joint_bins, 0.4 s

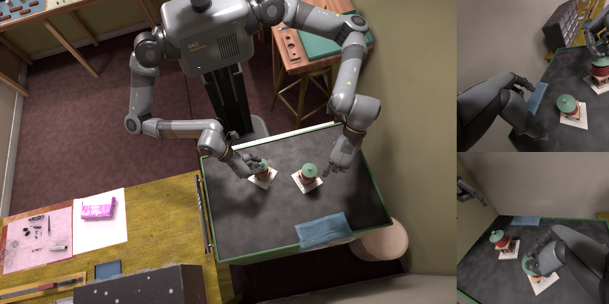R joints 24 39 -45 121 37 -60 86, 505 30 164, -18 70 -69, 96 -1 -26, 0, tips 17 35 124, 24 56 125, 6 45 63, -14 43 57. L joints 33 66 -25 106 79 -66 -2, 604 261 234, -4 -4 -100, -79 62 1, 57, tips 17 4 124, 28 -96 125, 6 -44 75, -13 -41 66. Torso joints 863. Base. Camera 872 -16 1167, -41 -5 -91, 25 95 -17

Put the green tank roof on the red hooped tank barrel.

126 127 127 125 127 131 126 0 128 128 128 128 128 128 128 128 128 128 128 128 128 128 128 128 128 128 128 151 128 128 128 128 128 128 128 128 128 128 128 128 128 128 128 128
